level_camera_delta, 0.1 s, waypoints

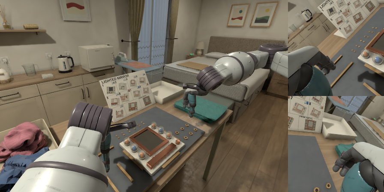R 259 413 690, -1 100 1, 4 -1 100, 70, tips 21 13 154, 34 103 155, 9 103 155. L -146 427 395, 0 100 0, 40 0 -92, 119, tips 21 12 152, 30 -128 154, 6 -128 154. Base. Camera 599, 1 44 90, 100 -2 0

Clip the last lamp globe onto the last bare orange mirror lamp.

R506495504500500499501t500500500i500500500m500500500 L499502501499500500499t501500500i500500500 B499500500
